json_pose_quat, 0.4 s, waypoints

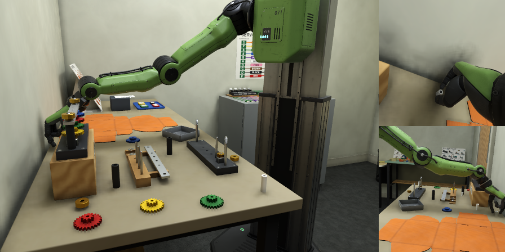R 654 -501 19, 4 -3 -100, 72 -69 5, 10, tips 15 29 124, 15 64 125, 6 44 75, -10 40 66. Base. Camera 1030 444 312, -72 -65 -24, -67 74 0
{"arm": {"position": [0.654, -0.501, 0.019], "rotation": [0.021, 0.920, 0.391, 0.011], "gripper": 0.010, "thumb": [0.015, 0.029, 0.124], "index": [0.015, 0.064, 0.125], "middle": [0.006, 0.044, 0.075], "ring": [-0.010, 0.040, 0.066]}, "base": [0.000, 0.000, 0.000]}

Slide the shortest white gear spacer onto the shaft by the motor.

{"arm": {"position": [0.654, -0.500, 0.018], "rotation": [0.021, 0.918, 0.395, 0.011], "gripper": 0.007, "thumb": [0.015, 0.033, 0.124], "index": [0.015, 0.061, 0.125], "ring": [-0.010, 0.041, 0.065]}}
